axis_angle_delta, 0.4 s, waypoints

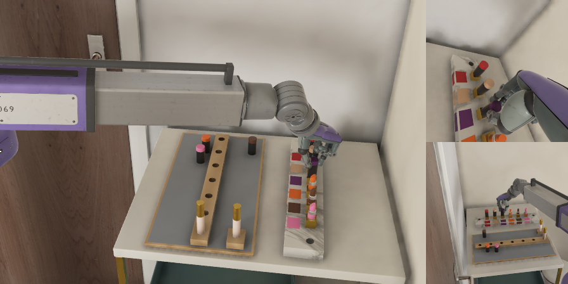R 716 484 907, 0 0 -100, 51 86 0, 12, tips 16 34 122, 24 61 123, 5 60 122, -8 29 64, -17 31 56. Base. Camera 874 -530 1619, -31 77 -55, 93 37 0

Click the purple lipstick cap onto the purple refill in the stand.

position: 0.0 0.0 -0.2; rotation: -0.66 0.74 0.16 0.4; gripper: 1.3; thumb: 0.0 -0.2 0.0; index: 0.0 0.0 0.0; middle: 0.0 0.1 0.0; ring: -0.1 0.0 0.0; little: 0.1 0.0 0.1
base: 0.0 0.0 0.0
